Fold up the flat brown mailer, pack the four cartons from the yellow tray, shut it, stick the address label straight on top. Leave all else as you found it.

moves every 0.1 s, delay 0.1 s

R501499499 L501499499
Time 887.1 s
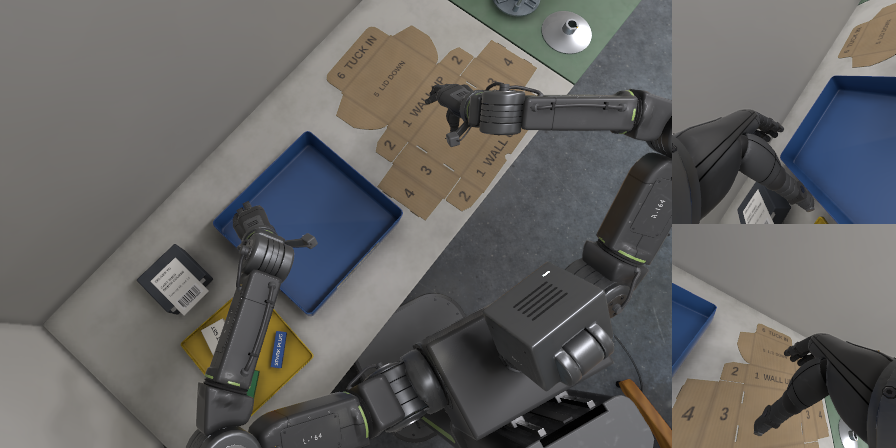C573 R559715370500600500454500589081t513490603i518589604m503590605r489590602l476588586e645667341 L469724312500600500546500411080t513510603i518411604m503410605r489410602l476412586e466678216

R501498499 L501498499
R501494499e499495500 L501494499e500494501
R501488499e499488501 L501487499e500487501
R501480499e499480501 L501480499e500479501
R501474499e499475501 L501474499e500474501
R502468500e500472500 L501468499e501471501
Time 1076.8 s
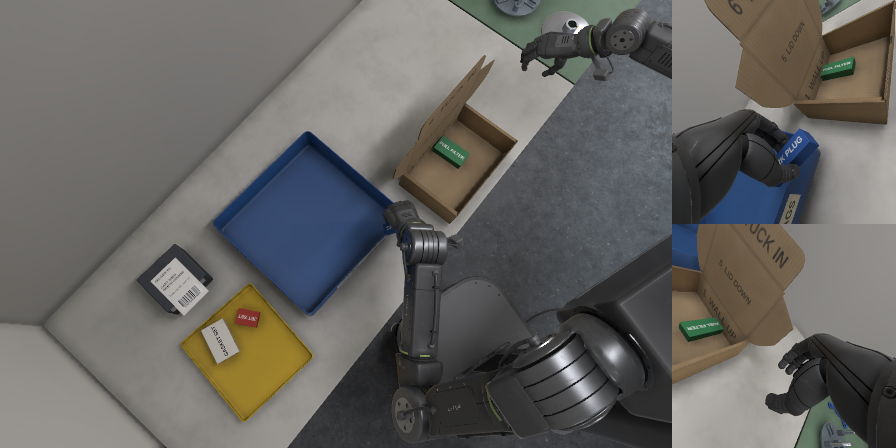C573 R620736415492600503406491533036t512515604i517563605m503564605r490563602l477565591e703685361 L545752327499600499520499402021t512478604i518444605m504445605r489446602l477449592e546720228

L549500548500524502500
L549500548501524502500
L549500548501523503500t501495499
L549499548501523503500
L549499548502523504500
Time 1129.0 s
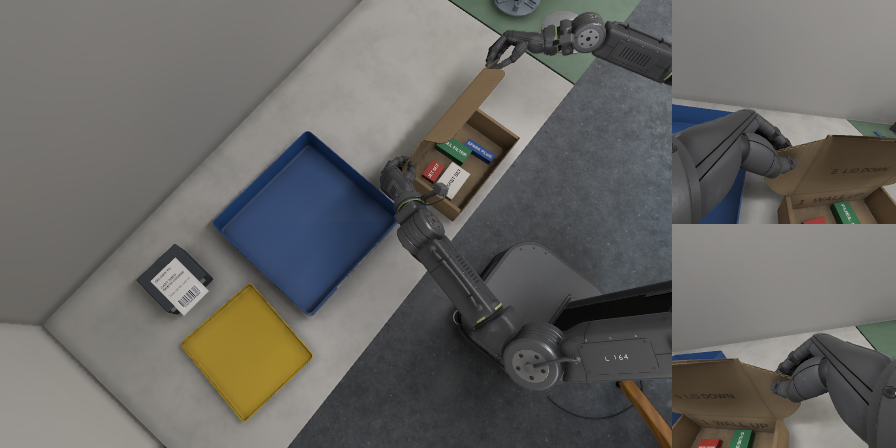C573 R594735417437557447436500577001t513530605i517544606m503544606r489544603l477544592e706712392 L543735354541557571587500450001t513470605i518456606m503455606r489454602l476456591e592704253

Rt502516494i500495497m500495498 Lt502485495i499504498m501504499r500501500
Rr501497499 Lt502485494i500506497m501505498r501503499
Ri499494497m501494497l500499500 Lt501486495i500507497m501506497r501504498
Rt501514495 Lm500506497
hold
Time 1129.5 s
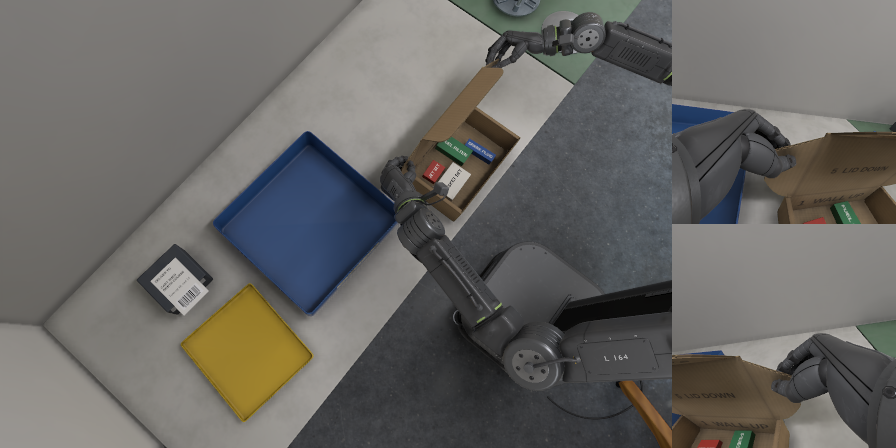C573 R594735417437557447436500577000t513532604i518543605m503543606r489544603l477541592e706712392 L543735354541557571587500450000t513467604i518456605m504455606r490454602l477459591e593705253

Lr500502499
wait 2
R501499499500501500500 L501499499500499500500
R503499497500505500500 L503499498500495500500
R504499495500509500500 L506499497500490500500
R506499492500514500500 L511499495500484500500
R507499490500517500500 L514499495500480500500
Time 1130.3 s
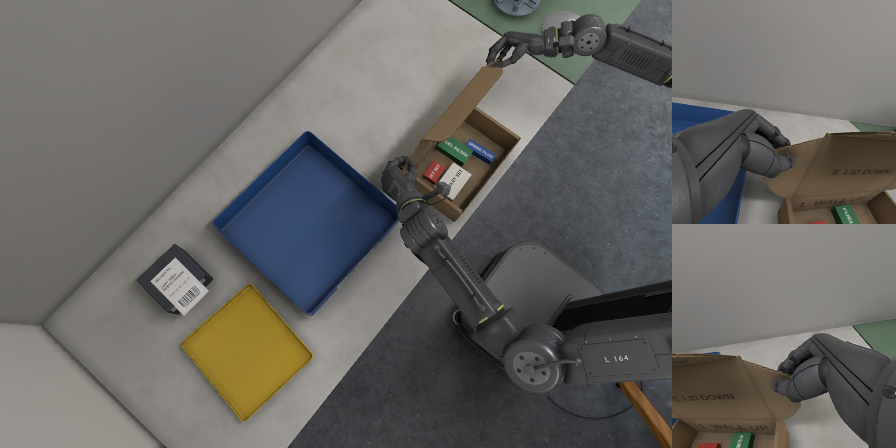C573 R595735416435557450439500579000t513532604i517543604m503543606r490544603l477540592e707714390 L543735354538557573589500454000t513467604i518456605m503455605r490454602l477459591e593705252

R507499488500520500500 L516499496500478500500
R506500487500522500500 L516499498501477500500
R505500486499523501500e489523446 L517500499501476500500
R503500483499524501500e488519448 L518500501501475500500
R501501479499524500500e486514451 L522500504501475500500
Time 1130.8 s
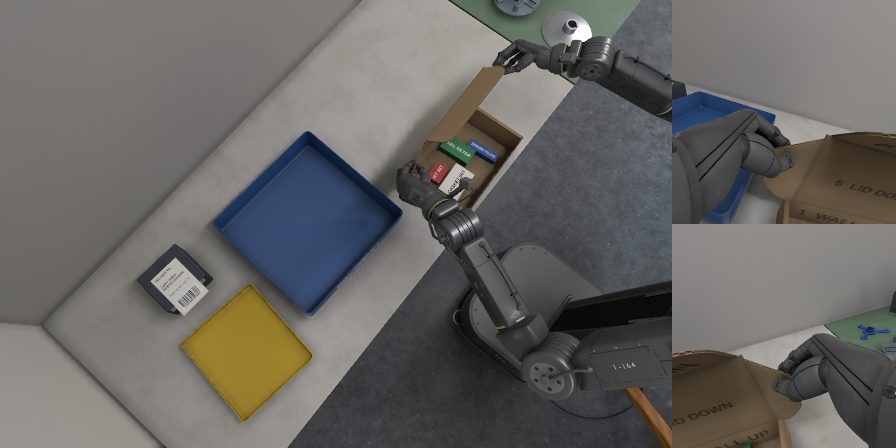C573 R597735413424558470464500593000t513533604i517544604m503544606r490543602l477540592e708723374 L548735352514558580598500483000t512467604i518456605m503455606r489454602l476458591e606715250

R497501474500524500500e484510454 L525501508500475499500t502487495i499506497r501504498l502501500e560529539
R491500470500522500500e481506459 L528501515500478499500e549519538
R486501466500518501500e481503467 L530501521501481500500e536512532
R491506465499512503500t499512495i500492497e494502478 L532506515503487500500t502489496i500509497r500499500e525507514
R501513465499507505500e511503488 L533513505505492501500t500488496i500509497e519505494
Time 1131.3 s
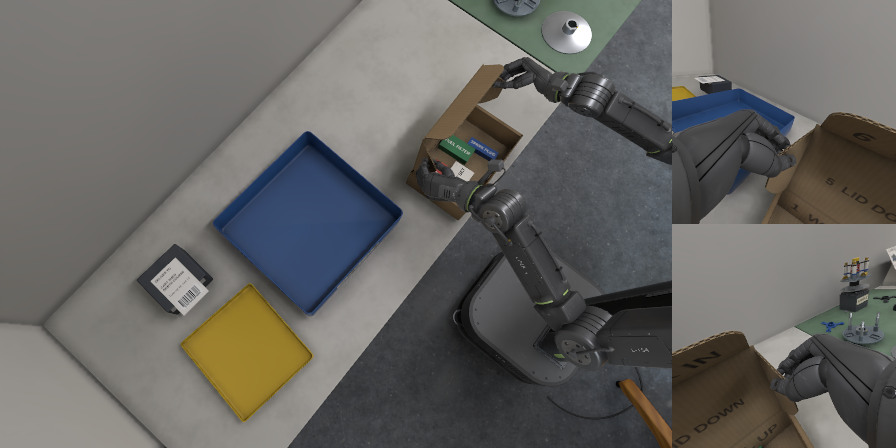C573 R596735405418557498497499600001t515533604i517548605m503545606r490541602l477540592e702727355 L557735355486558581599500516000t514466604i517452605m503455605r490457600l478459592e628726263

R511521466499503507500t498514495i500487496e526504496 L534521495507497501500t499487495i500513496l499500500e515503478
R516526469499500509500e533503501 L534527491509499501500e514501471
R518532474499499510500t498513495e534502505 L530532489509501500500e516501471
R517535479498498510500e532500507 L527536490509502500500e516500474
R516537484498497509500e528500507 L521538491508503500500e518500480
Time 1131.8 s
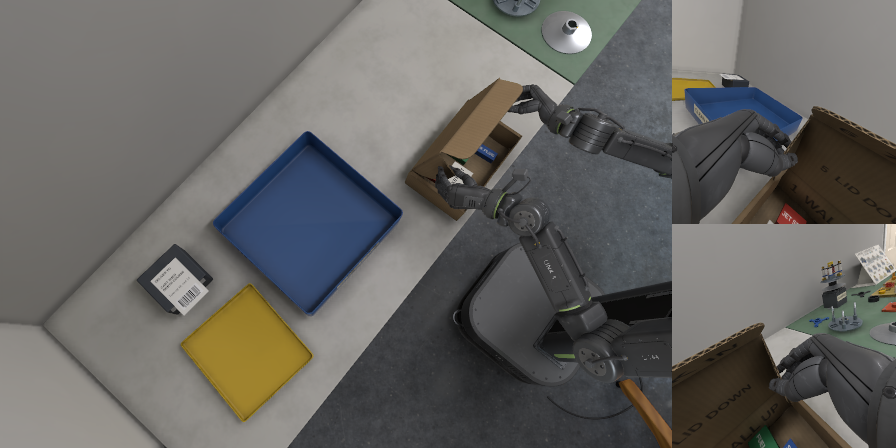C573 R602741393413549508508498600009t516532604i517557608m503551608r490541602l477540592e711728352 L568740351474548584596502528005t516465604i519446607m503449608r490455601l477459591e637728256

R514536488498497507500e522499502 L516538491507503499500e515499485
R512530494498496505500 L510532492505503499500e509499489
R509522497499497504500t501515494m501489495 L505525492503503498500e502498490
R505514499499497502500 L502517496e497499493
R502508499 Le494499495
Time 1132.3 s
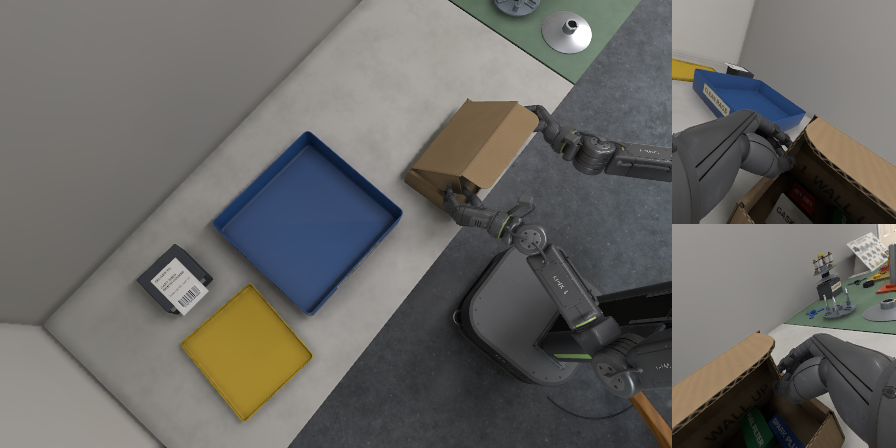C573 R609753390408539507507499600007t513532604i518554607m503549608r490541602l477540592e720728352 L574752346473538588596502528006t512467604i520447607m503449608r490455601l477459591e644728250

Rt504515495i499486496 L500506500t503485495i497513496r500499500
hold
hold
hold
R499500499 L504503504
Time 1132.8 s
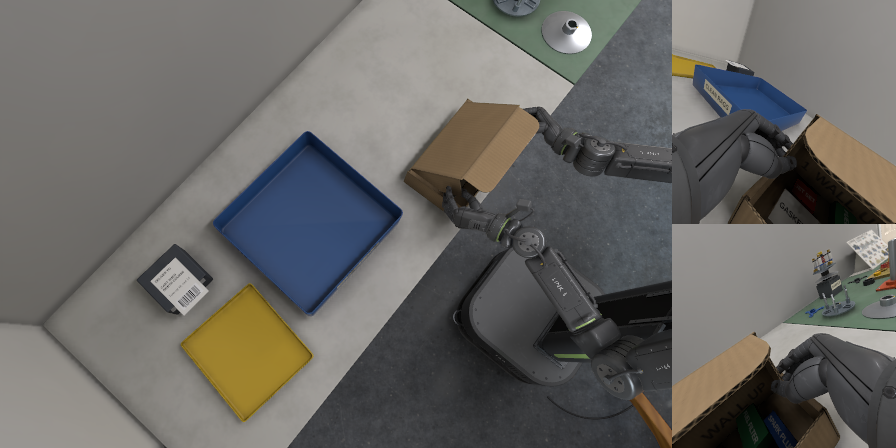C573 R610754390408538507507499600006t513532604i518552607m503549607r490541602l477540592e721728351 L574754345474538589596501527006t513468604i519448607m503450607r490454601l477459591e644728249

R499500500499498499500t505515494m500490496 L506503506
R501502500 L507505505
R503505501 L506508502t503484494m501510496
R503506500 L505508501
R502504500
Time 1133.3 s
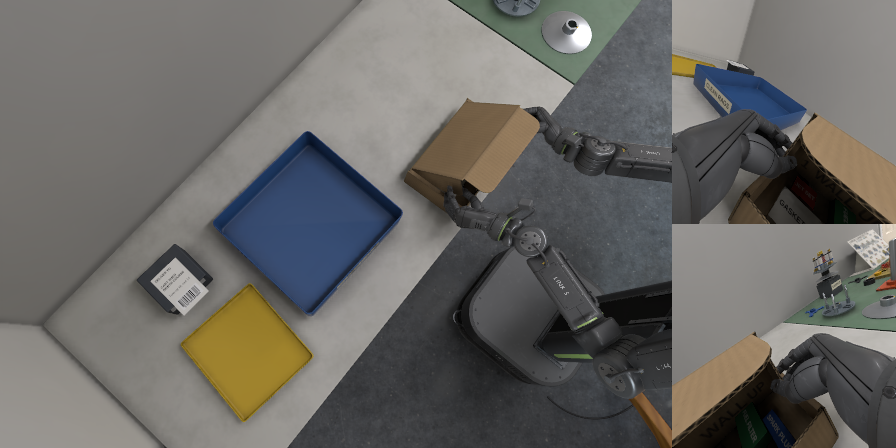C573 R610755390408539506506499600005t514533604i518552607m502548607r490541602l477540592e722728352 L575754345474538589596501528007t513468604i519447607m503449608r490454601l477459591e645728250

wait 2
Rt506514495i499486495
hold
Rt503507498i499493498m501496498 L503504502499500499500t504487495i498513496r500499501
Rt499500500i499500500m500501500 L504504503499496499500t503488496i498512496
Rt499500500i499501500r500501500l500501500 L504504503499492499500t503489496i498511496m500510496
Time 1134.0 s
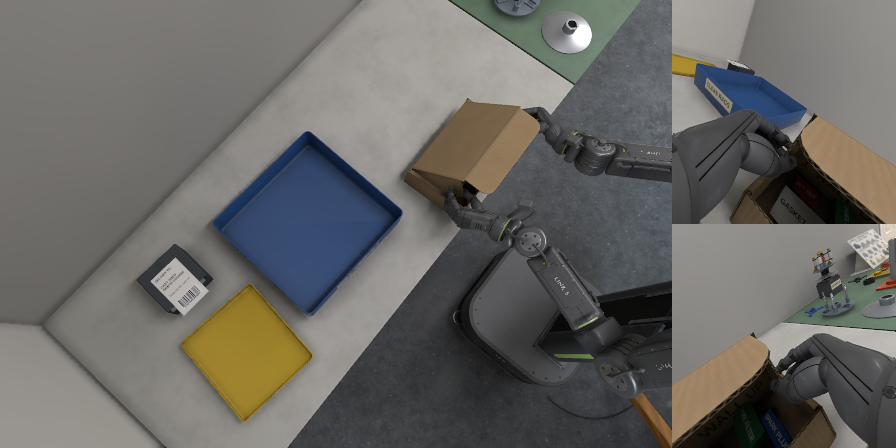C573 R611756390408539506506499600005t515532604i519552607m502548607r490541602l477540592e722728352 L575755345473538589596501528006t513467604i519447607m504449608r490454601l477459591e646728250

Rt500499500i500501500m500502500r500502500l500502500 L504504503500490498500t503491497i499511497
R505500499t500498500i500501500m500502500r500503500l500503500 L503503502500492498500i499510497
R513501497t500498500i500502500m500503500r500504500l500503500 Lt503492498m500508497
R522500498500498499500t499491500i499507498m500510499r500509500l499512500 L502502501t502493498i499509497m500507497
R528498503501497496500t499485500i499511497m500510498r500518501l500520500 L502501501499500499500i499508498
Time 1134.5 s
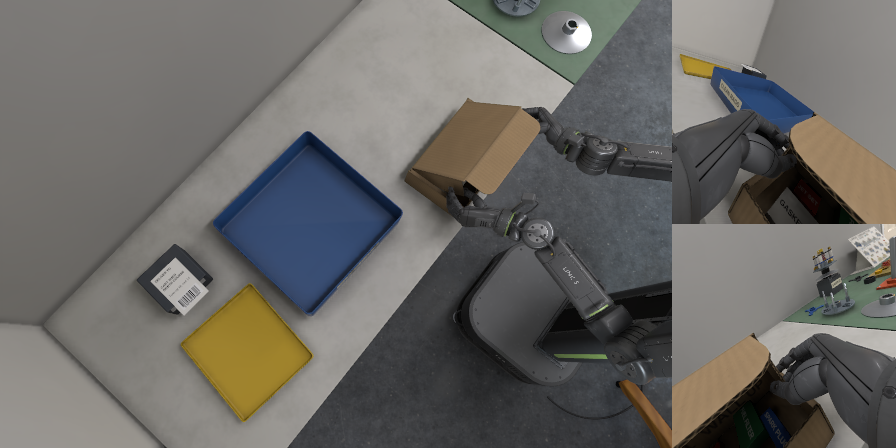C573 R612756390408539505505500600012t514530604i519556608m502552608r490544602l477543592e724728352 L575755346463538585592501539003t514466604i518449607m503452607r490453602l477459591e652729256

R531494512502494492500t499481500i499514497m501513497r500521501l500521500 Li499507498m501505498
R531490523504491488500t500481500i500514499m501514499r500521500l499520500e534482548
R526483526507488486500t500487500m501513500l501513500
R517474523511487488500t500494500i500503501r500508500
R507466514515487492500l501504499
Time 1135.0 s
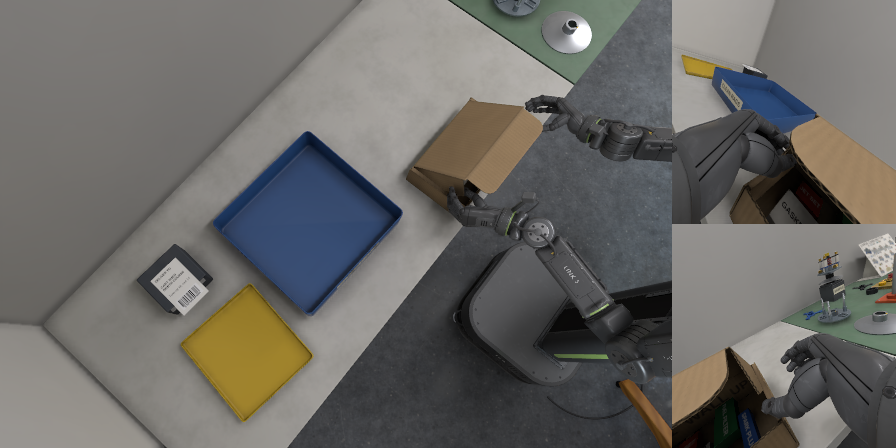C573 R624753395413550498496496600054t513506604i518574605m503571605r490572602l476573592e737723364 L576756346463539585592500540002t514466604i518450606m503452607r490453602l477459591e652729256

R498460507517487497500
R494457501519487499500
R492455499519487501500e503484528
R491456498518487500500
R488459496517486498500
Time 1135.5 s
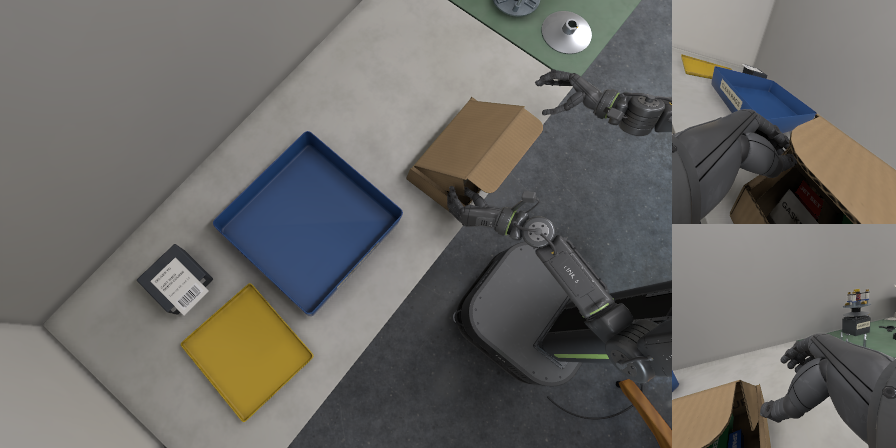C573 R625737399418556495476473593057t513504604i517574606m503575605r490575603l476576591e741715379 L576756346463539585592500540002t514466604i518450606m503452607r490453602l477459591e652728256

R484469491512485494500 L500501499
R480482485506485490500
R477493480500486486500 Lt500493498m500506497
R476501477497486483500
R475504475495487482500
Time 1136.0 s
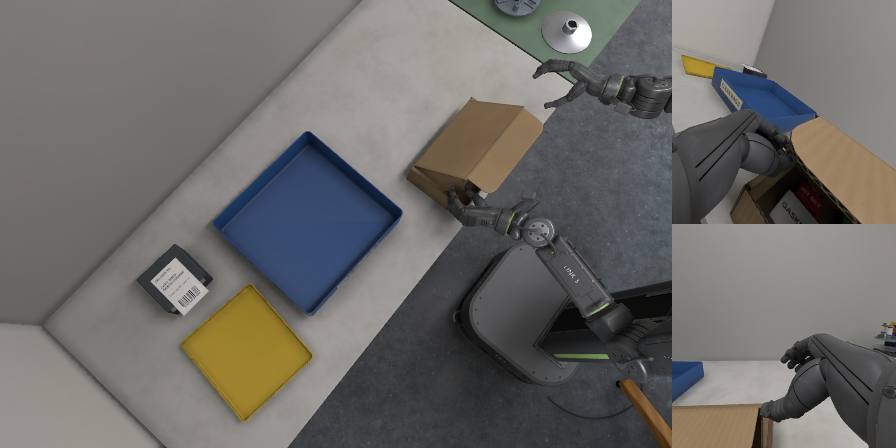C573 R618726395425565488455463581057t513504604i517574606m503575605r490575603l476576591e735708393 L576756346463539584592500540002t514466604i518450606m503452607r490453602l477459591e652729256

R475505475495487481500e459485525
R475505475495487481500
R475505475495486481500
R475506475495487481500
R475506475495487482500
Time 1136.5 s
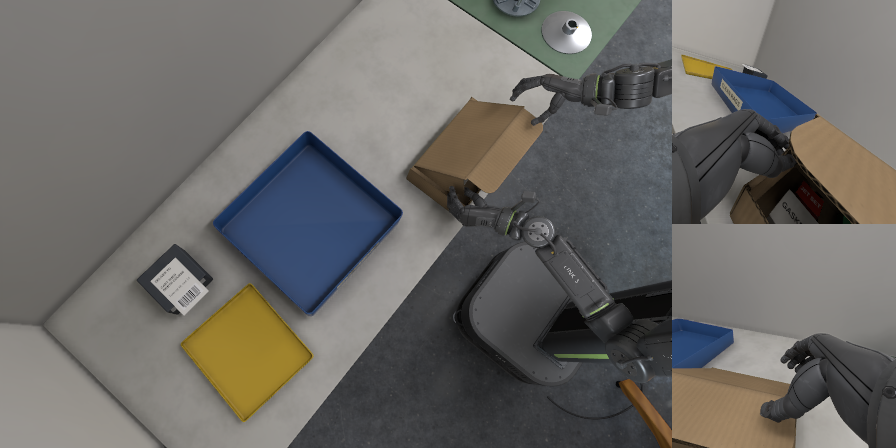C573 R608729384449581471433483572057t513504604i517574606m503575605r490575603l476576591e718702403 L576756346463539584592500540002t514466604i518450606m503453607r490453602l477459591e652729256

R477505476495488483500
R481504480496489485500
R487502485497492489500
R493500492
hold
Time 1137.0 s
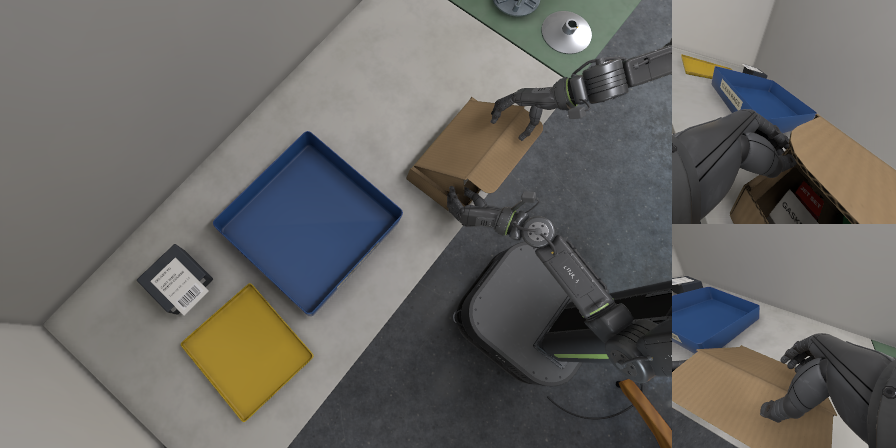C573 R599732375475588459420505560057t513504604i517574606m503575605r490575603l476576591e701699404 L576756346463539584592500540002t514466604i518451606m503453607r490453602l477459591e653729256

R500499499
Lm500505498
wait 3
R500500499
R500501499
hold
R500500499
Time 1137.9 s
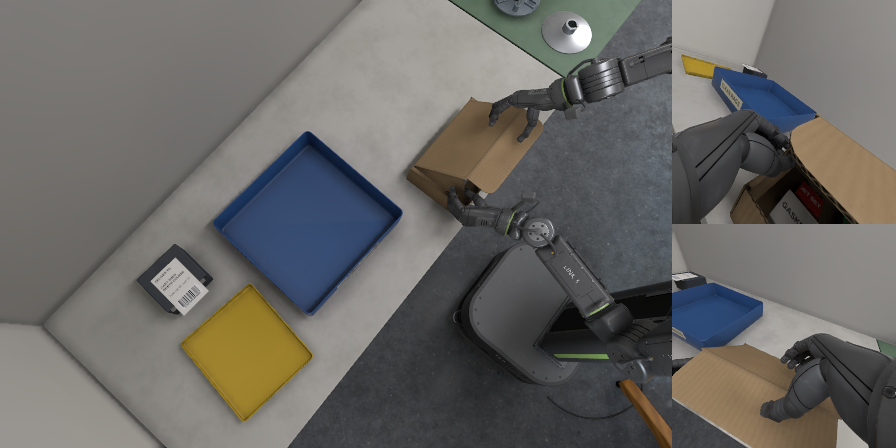C573 R599732374477588458420507559057t513504604i517574606m503575605r490575603l476576591e699698404 L576756346463539585592500540002t514466604i518451606m503453607r490453602l477459591e653729256

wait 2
R502504500499499498500
R504508501497498497500
R505511502496498495500
R505511503496498495500 Lt499492497m500504498
R504507502
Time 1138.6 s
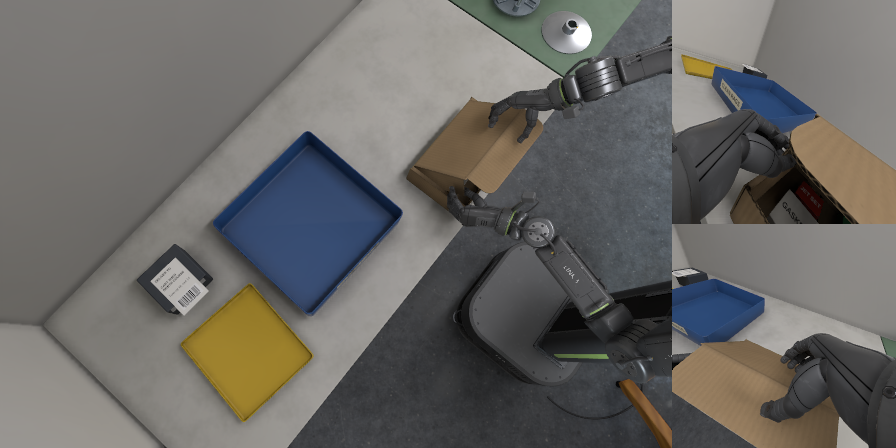C573 R600734375480587455419511558057t513504604i517574606m503575605r490575603l476576591e700698404 L576756346463539585592500540002t514466604i518451606m503453607r490453602l477459591e653729256

Re500496503
hold
hold
hold
hold
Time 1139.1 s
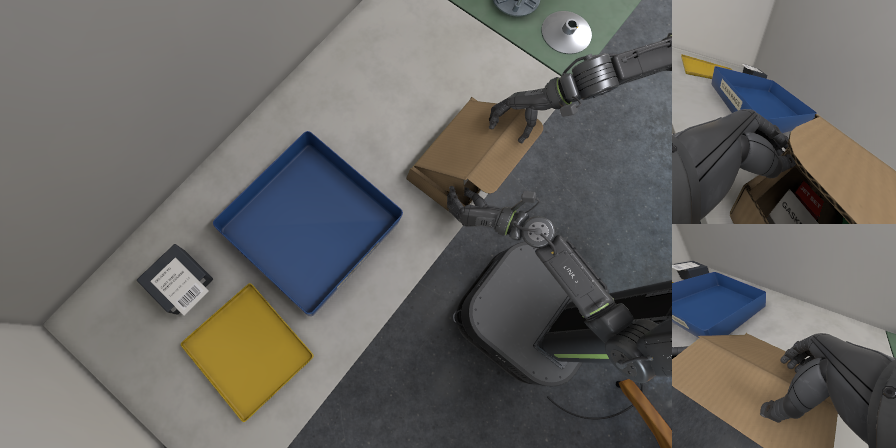C573 R601736375483587453419515556057t513504604i517574606m503575605r490575603l476576591e700697405 L576756346463539585592500540004t514467604i518450607m502452607r490453602l477459591e653728256

hold
Lt500496499i500503499m500502499
Lt501500500i500501500m500501500
Lt500501500i500499500m500499500r500499500l500499500
Lt500501500i500498500m500498500r500498500l500498500
Lt500502500i500498500m500497500r500497500l500497500
Lt499503500i500497500m500497500r500496500l500496500
Lt499508500i499495499m500493499r500494500l500490500
Lt499506500i499497499m501495499l500488500
R501500499 Lm501497499
Lt500502500l500494500
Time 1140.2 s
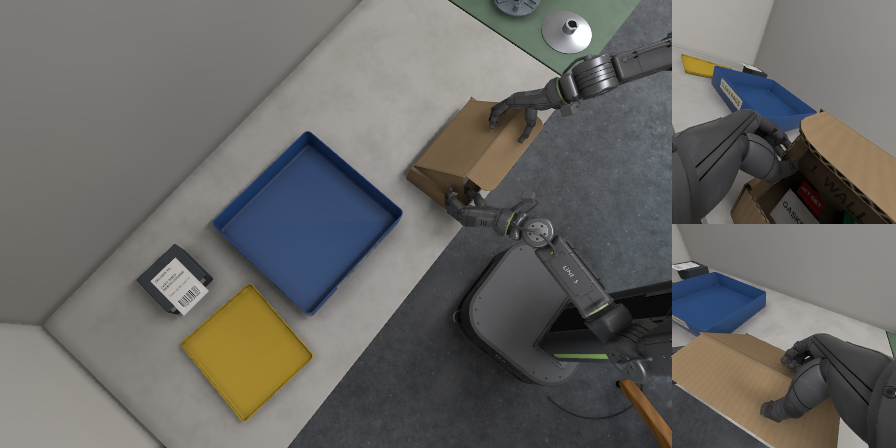C573 R600736375483587453419515556057t513504604i517574606m503575605r490575603l476576591e700697405 L576756346464539585592500539017t513474604i518445606m502445606r490446602l477449591e652728256

Li500501500
hold
L503499495
L506500488
Rt499500500 L508500480499501500500e503497479
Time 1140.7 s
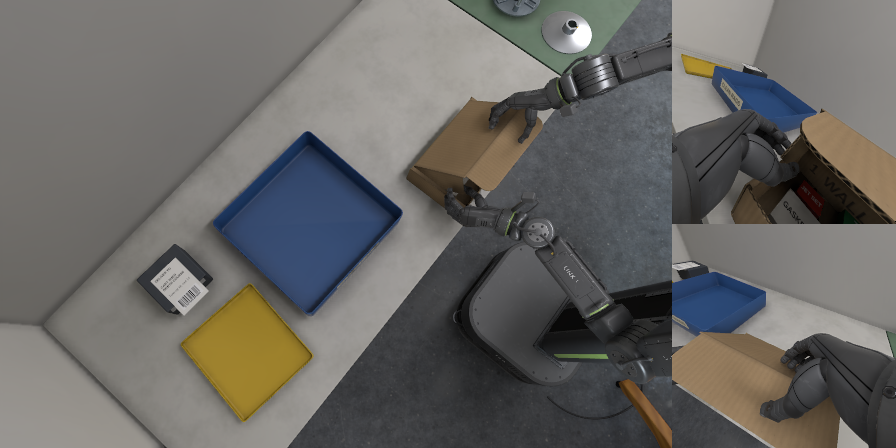C573 R600736375483587453419515556058t513504604i517574606m503575605r490575603l476576591e700697405 L576756345464539585592500539018t513476604i517445606m503445606r490445602l476443591e653728255

L507499475498503500500
L501496474495507500500
L494494476492512500500
L488492479490515500500
L486492480489517500500
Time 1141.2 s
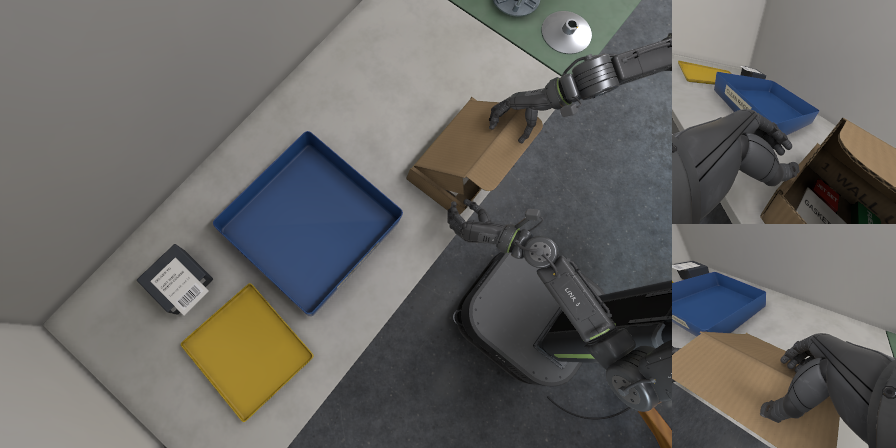C573 R601736375483587453419515556057t513504604i517574606m503575605r490575603l476576591e700697405 L577755336471545585595502531018t513476604i517445606m503445606r490445602l476443591e650726244

L484492484488518500500
L481491490489519501500
Rt500501500 L478490498490520501500
L474490504492520501500
L472490508492520501500
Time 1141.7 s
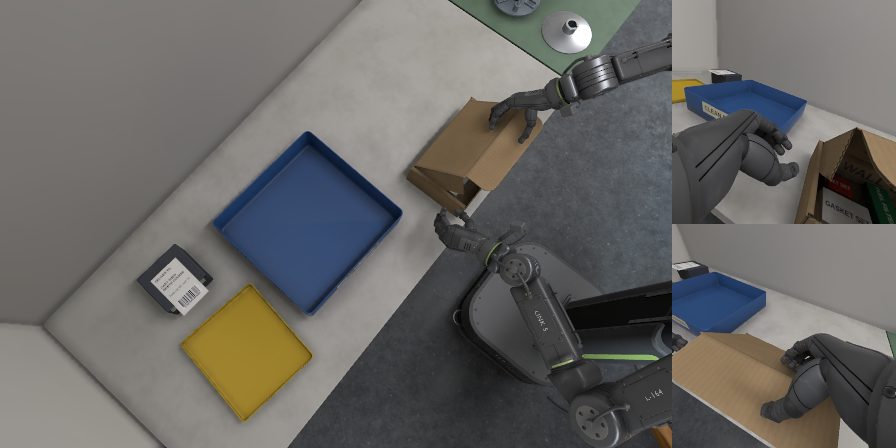C573 R600736375483587454419515556058t512504604i517574606m503575605r490575603l476576591e700697405 L570752332494558581600506504018t513476604i517445606m503445606r490445602l476443591e626717229

L472490509492520501500
L474491509493519501500m500501500
Rt500502500 L478492507494516501500
L484493504496511501500
L491495501
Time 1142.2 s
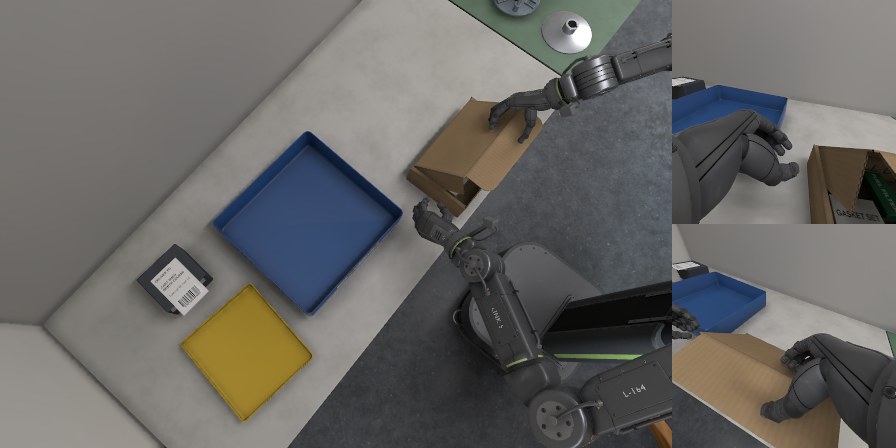C573 R600736375484587454419515556058t512504604i517574606m503575605r490575603l476576591e700697405 L559749335514566574597506476018t513476604i517445606m503445606r490445602l476443591e601702229

L497497500499502500500
hold
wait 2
L502500500
hold
L499499507499501500500t500502501i500498500m500498500r499498500l500498500
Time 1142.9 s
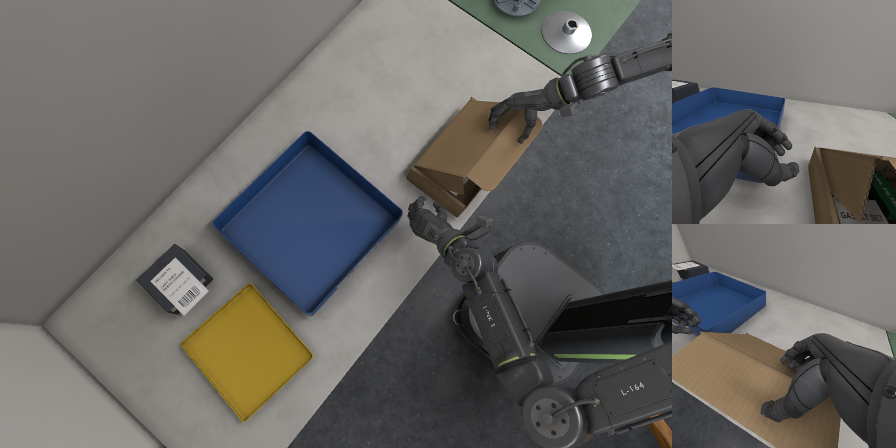C573 R600736375484587453419515556057t513505604i517574606m503575605r490575603l476576591e700697405 L557748336516567573596506473018t513476604i517445606m503445606r490445602l476443591e596698230

L494499519498503501500
Rt500500501 L489499536496505503500r500498500
L486500551494508504500e471492552
L488502562491511505500
Rt500499500 L493503567489515506500
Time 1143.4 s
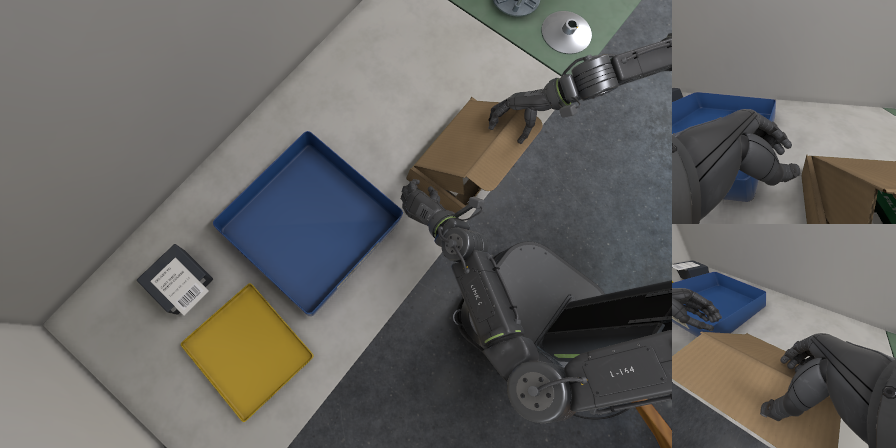C573 R600736375484587454419515556057t513505605i517574606m503575605r490575603l476576591e700697405 L554749348519570568594507466022t512478605i517444606m503444606r490443602l476441591e591698239

Rt500505500i500497500m500498500 L500505568488517507500
Rt500513499i500493500m500496500 L506506568487518507500
Rt501521497i500490499m500494499 L514508564487517506500
Rt500496499i500503500m500501500 L524510559487514503500
Rt499488500i500507500m500503500 L531513549488511501500e508477572
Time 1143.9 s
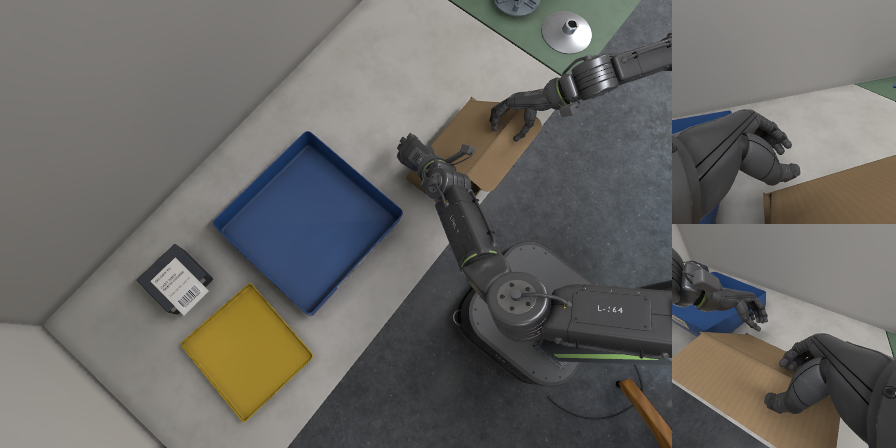C573 R600736375483587454419515556039t514517604i517566605m503571605r490575603l476576591e700697405 L555753376528583549582506443022t512478605i517443606m503444606r490443602l476441591e581688272

Rt498483500m500504500 L533516538490507499500e514487560
R500500499501501501500t499494500m500502500 L527519525492505499500e517496545
R499503499503502504500t500499500 L517521512e517505530
R499506499506505508500t500502500 L508518504
R502508499510508512500m500499500
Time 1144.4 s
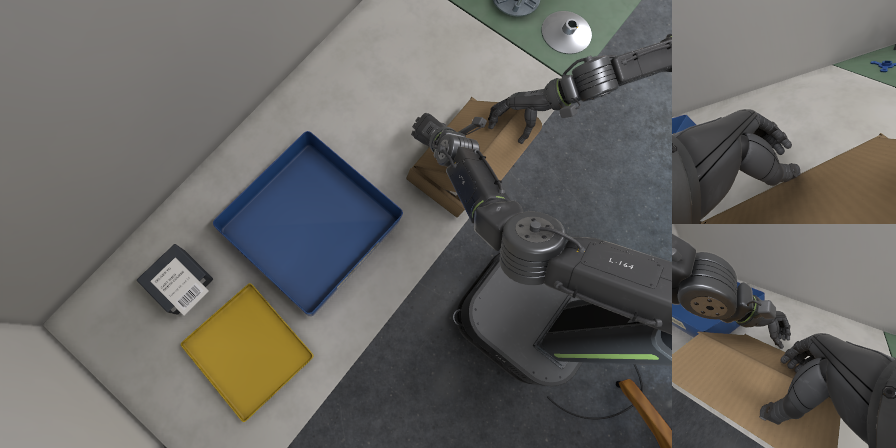C573 R600737376481587455419512558060t512502604i517574605m503575605r490575603l476576591e700698405 L566761389533587536576498435022t512478605i517443606m503444606r490443602l476441591e585684295

R504509499512510514500t500503500 Lt500501500
R506509498513511516500t500504500
R506510498513511516500 Lt499503500
R505511499513511517500 Lt499504500
R504512500513511516500 L502500498t498505500
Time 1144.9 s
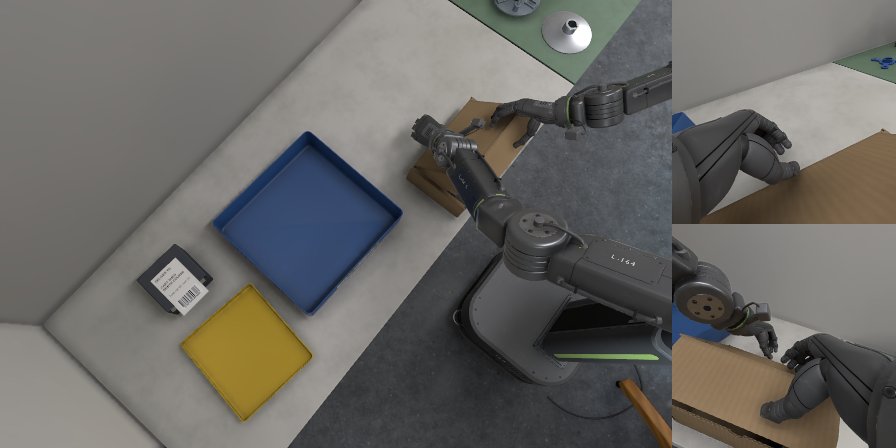C573 R601741376458587474429485568058t513504604i517574605m503574605r490575603l476576591e707706399 L566763390533588536576498435019t514475604i517443606m503444606r490443602l476441591e587685297

R503515500513511516500t500503501e513525471
R500516501510509512500 Lt498506501
R495517504505504505500
R492517505501500500500t500504500 Lt498507501
R492517505499499498500
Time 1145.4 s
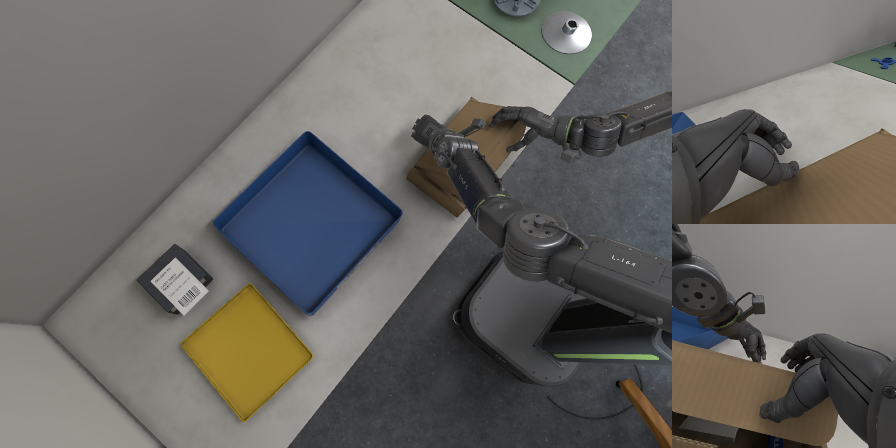C573 R601746377442581491440465573059t513503605i517574605m503574605r490575603l476576591e712715389 L566763389533588536576498436019t513475604i517443606m503444606r490443602l476441591e587685297

R497518503501501501500t500505500 Lt498508501
R503519499505505506500 Lt497508501
R507520496508507510500 Lt497508502
R508520494509508511500t499506500 Lt497509502
R506516495507506508500 Lt497509501
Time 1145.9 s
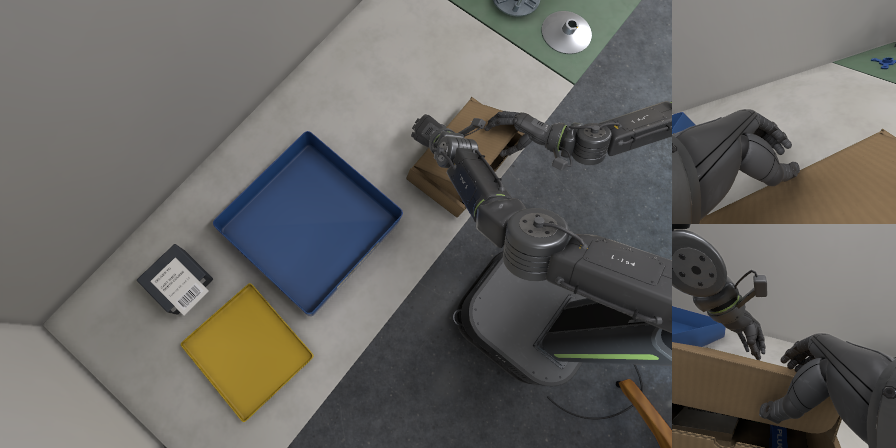C573 R601753378437578497445459573058t513503604i517574605m503574605r490576603l477577591e713718384 L566763390533588536576498436020t513476604i517443606m503444606r490443602l476441591e587685297

R504510497505504505500r499498499
Rl500499500 Lt497510501
R501502500501501501500
R501501501r498496500l500498501
Rt501505501 Lt496510501
Rr498495500l500497501 L502499499
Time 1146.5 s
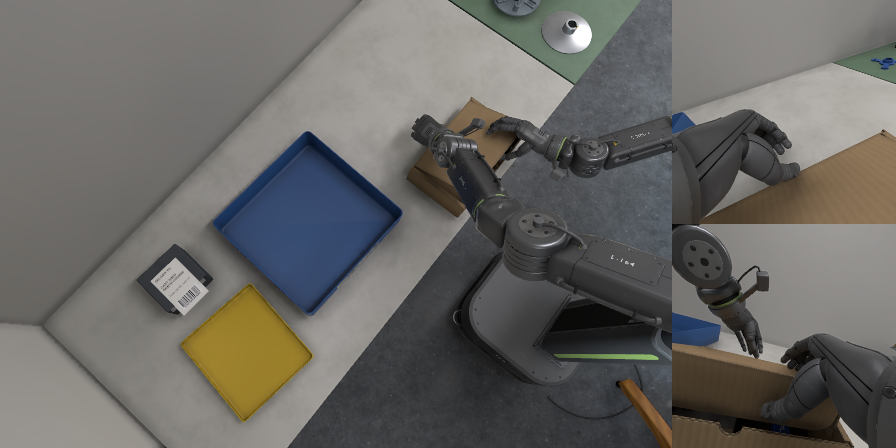C573 R602757377433574503450452572057t512504604i517574605m503574605r490577602l477577591e715722377 L566763390533587536576498436021t513477604i517443606m503444606r490443602l476441591e587685297

Rl500498501
hold
Rt501506500
Rt502507500r499495501
R501501500499500499500t502502501i500505500m500505500r499500501l500502499 Lt497513500i500497500m500496500r500497500l500497500
R503501499495497495500t502496501i500509500m500509500r499503501l500506498 Lt498520499i500491500m500491500r500491500l500491500
R505502499492494490500t502495501r499505500l500506497 Lt498521499l501493500
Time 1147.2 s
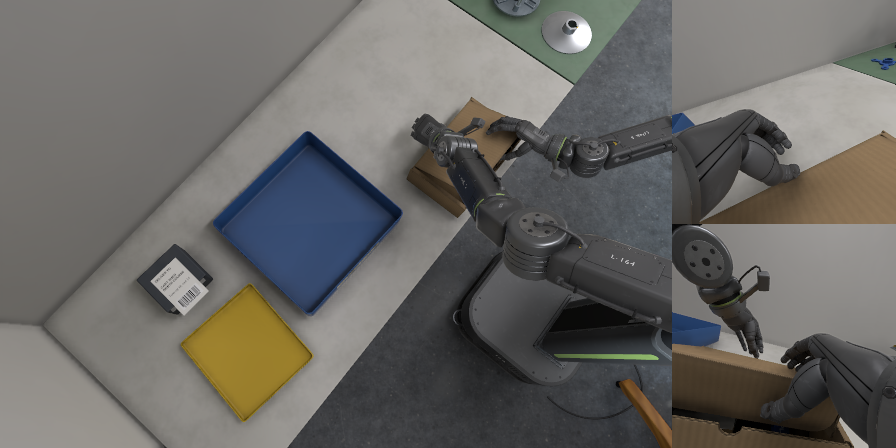C573 R602757377433574503450452572060t512503605i517575605m503575605r489576602l477576591e715722378 L566763390533588536576498436023t512479605i517443606m503443606r490442602l476440591e587685298

R507502499489491486500t502496500r499506500l499506497 Lt498521499l501495500
R507503498488490484500r499506500 Lt499519499
R506503498489490483500t502501500r499504500 Lt499517499
R505505499490490483500t501500500r499502500l499502499 L503498498t500514500
R504506500490491484500t499499500l499503499 L504492497t501511500
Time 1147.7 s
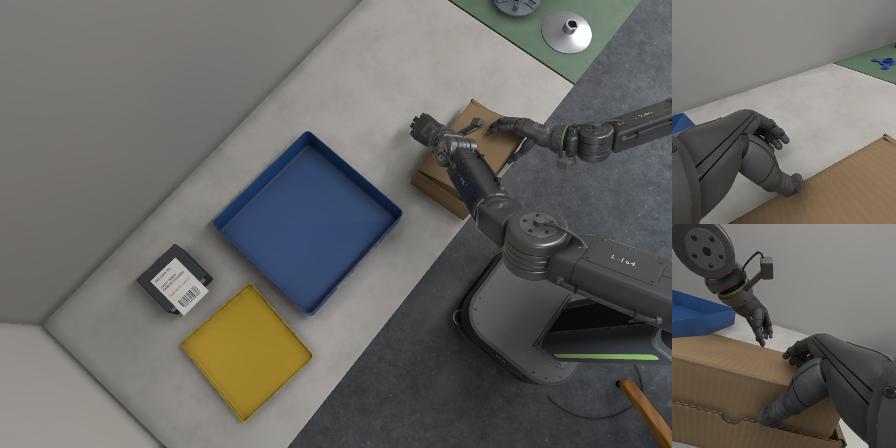C573 R604758376448584486435472571074t514496605i518583605m503583605r489586602l477580589e714716387 L565762390533588536576498436042t511490603i518435606m503435606r490434602l477432592e587685298

R504507500491491485500r500498501 L504485497
R503507500492493486500 L503479497t502503500
R502507500494494488500r499496501 L502478498t501491501
R501507500496496491500r499494501e488488512 L502484498t501488501
R501505500497497494500r499493501
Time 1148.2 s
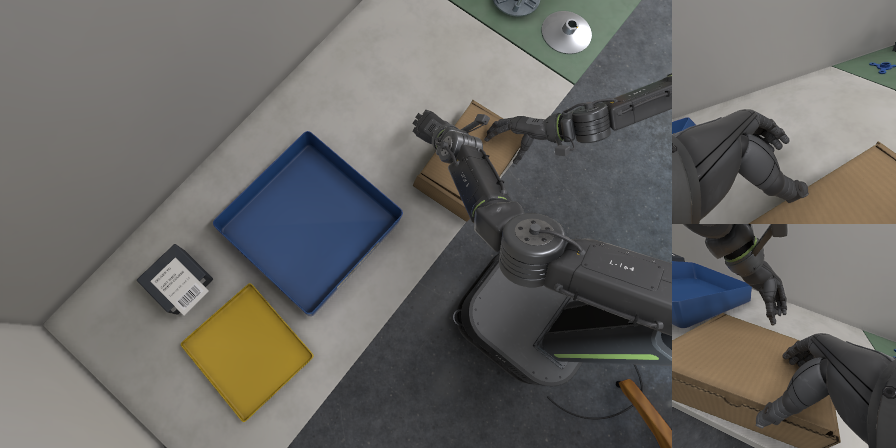C573 R606760376469590471424494565075t513495605i518583605m503583605r490589601l477583588e709709396 L566757389532588536576498436050t512497604i518435606m503435606r490434602l477432592e584682294

Rr500493501 Lt500495500
Rr500492502 L502499499
Rr499491502
Rr499490502 Lt500499500
Rr499489502
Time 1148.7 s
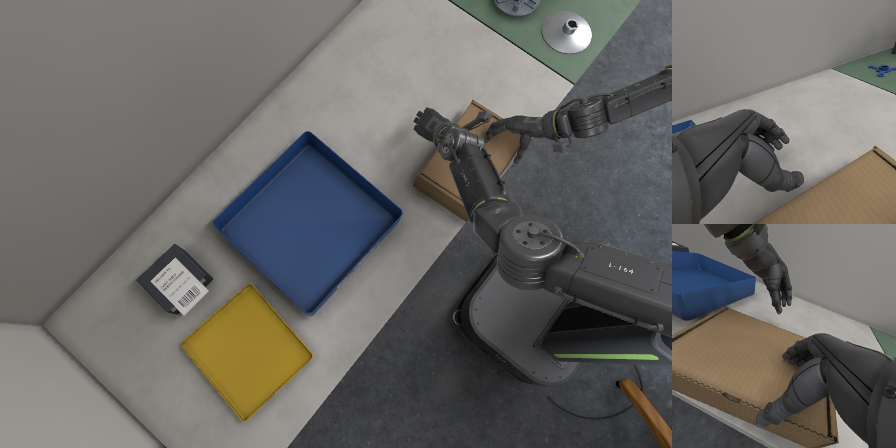C573 R606761376474591469422499563075t513495605i518583605m503583605r490588601l477583588e707707398 L566755389533588536576498436040t512488605i518435606m503435606r490434602l477432592e583681293

hold
Rr498488502
Rr498488502
Rr498487502 L502499498
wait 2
L502499499500499500500
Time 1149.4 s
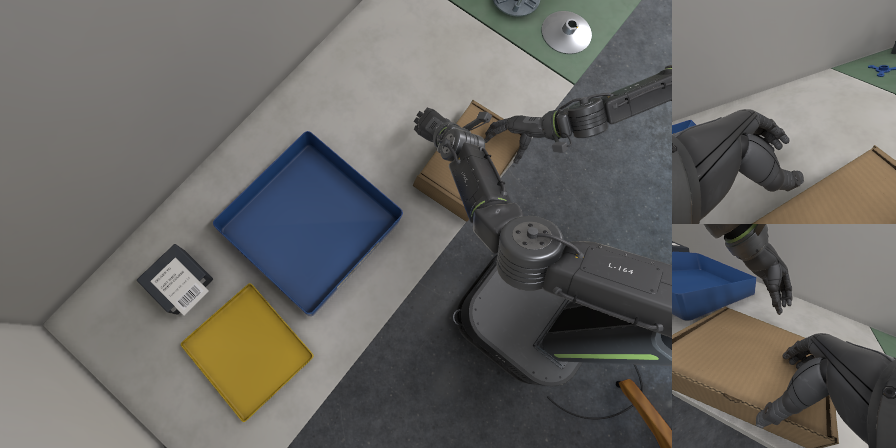C573 R606761376474591469422499563075t513495605i518583605m503583605r490582602l477583588e707707398 L567755389533588536576498435040t513487605i518435606m503435606r490434602l477432592e583681293

hold
Rr499492501
L501499498
R499503500 L500492494500500501500
R495502502r499493501 L498483488500499502500
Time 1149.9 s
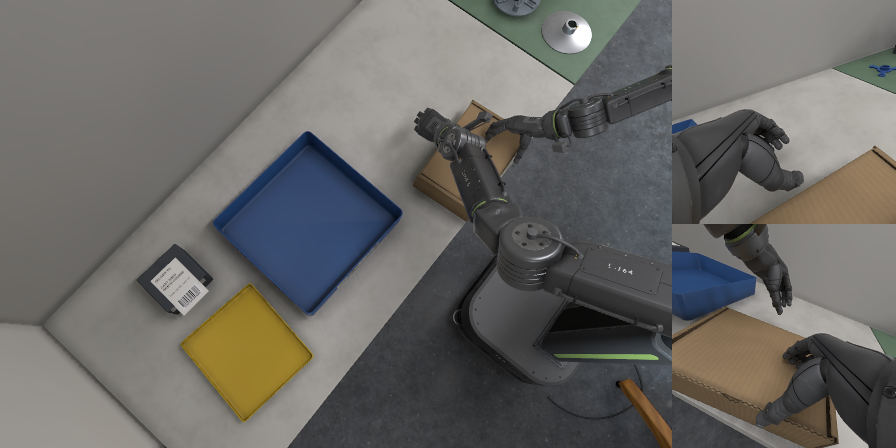C573 R606761376474591469422499563075t513495605i518583605m503583605r490582602l477583588e707707398 L567755389532588536577498436040t513487605i518435606m503435606r490434602l477432592e583682293

R492502504 L494481472500498505500
R491502505r498496501 L489486455499496509500
R490503506r498500501 L485492441499494512500e487504440
R489503506r498503500 L483495435499493514500e491504437
R491495505r499508500 L482497434499493514500e495502439
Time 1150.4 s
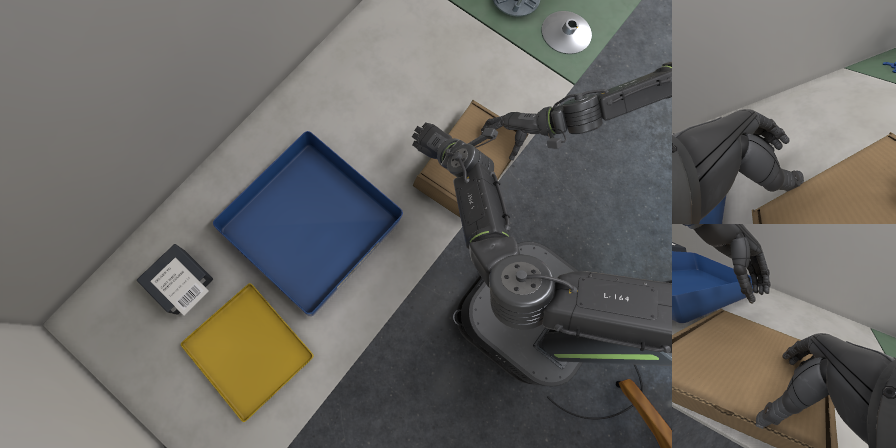C573 R603761378474591469422499563075t513495605i518583605m503583605r489570603l477583588e705706398 L563749374520591536580506440040t513487605i518435606m503435606r490434602l477432592e578681277

R495483504500500500500r499511500 L482498435499493514500
R502472510504499500500r499510500 L483498435499494513500
R511465518509497500500r501506499 L485497434499494514500
R519469528515495500500 L485497433499494514500
R523475536519494500500 L485498433499493514500e510493450
